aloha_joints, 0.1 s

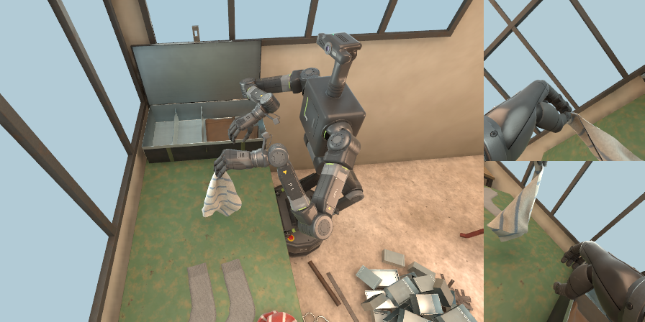R joints 71 25 -69 134 26 -96 69, 404 7 1058, 33 11 -94, 88 33 35, 44, tips 15 17 124, 21 76 125, 4 77 125, -12 77 121, -28 79 110. L joints 45 50 -11 128 36 -76 34, 510 279 1200, 64 -6 -77, -76 6 -64, 0, tips 14 -37 123, 21 -48 125, 5 -48 126, -12 -47 122, -27 -49 109. Torso joints 321. Base. Camera 497 860 1933, -8 -63 -77, -99 12 0
[0.789, 0.874, -0.194, 2.232, 0.634, -1.334, 0.590, 0.00, 0.014, -0.037, 0.123, 0.021, -0.048, 0.125, 0.005, -0.048, 0.126, -0.012, -0.047, 0.122, -0.027, -0.049, 0.109, 1.231, 0.436, -1.213, 2.337, 0.460, -1.684, 1.200, 0.46, 0.015, 0.017, 0.124, 0.021, 0.076, 0.125, 0.004, 0.077, 0.125, -0.012, 0.077, 0.121, -0.028, 0.079, 0.110, 0.321, 0.000, 0.000, 0.000]

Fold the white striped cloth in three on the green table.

[0.789, 0.874, -0.194, 2.232, 0.635, -1.334, 0.590, 0.00, 0.020, -0.069, 0.106, 0.018, -0.027, 0.114, 0.005, -0.036, 0.119, -0.012, -0.047, 0.122, -0.027, -0.049, 0.109, 1.231, 0.436, -1.213, 2.337, 0.460, -1.684, 1.200, 0.46, 0.015, 0.017, 0.124, 0.021, 0.076, 0.125, 0.004, 0.077, 0.125, -0.012, 0.077, 0.121, -0.028, 0.079, 0.109, 0.321, 0.000, 0.000, 0.000]
